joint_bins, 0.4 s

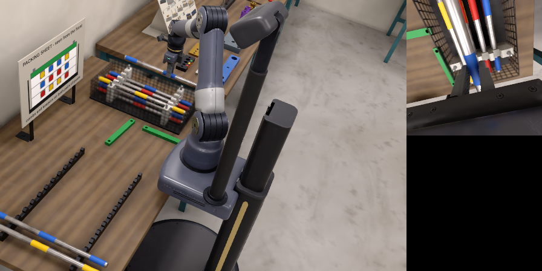R joints 49 35 84 0 61 -50, 367 -346 1029, 0 0 -100, 2 -100 0, 19. Torso joints 573. Base. Camera -186 1260 2137, 16 -75 -64, -91 -36 21

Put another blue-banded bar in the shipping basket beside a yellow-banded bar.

124 132 124 128 128 132 0 128 128 128 128
